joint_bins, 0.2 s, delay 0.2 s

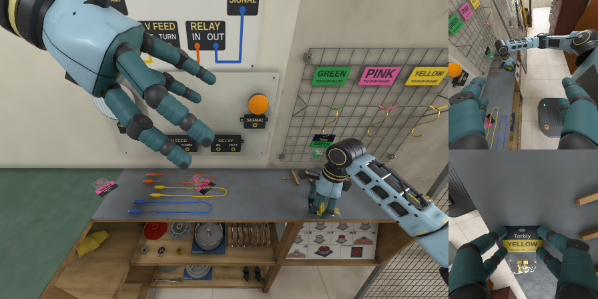R joints 44 50 -38 95 63 -104 48, 495 -316 14, 0 0 -100, 94 -33 0, 44, tips 19 -31 131, 19 29 131, -19 29 131, -19 -34 131. L joints 94 38 -36 112 -62 88 -93, 333 34 429, 8 -77 -63, -100 -2 -9, 112, tips 19 66 131, 19 -66 131, -19 -66 131, -19 66 131. Torso joints 622. Base. Head 0 37. Camera 140 0 516, 80 0 -61, 0 -100 0

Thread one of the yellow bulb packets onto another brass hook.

124 135 133 140 129 132 132 67 128 128 128 128 128 128 128 128 128 128 128 128 128 128 128 128 128 128 128 255 128 128 128 128 128 128 128 128 128 128 128 128 128 128 128 128 128 128
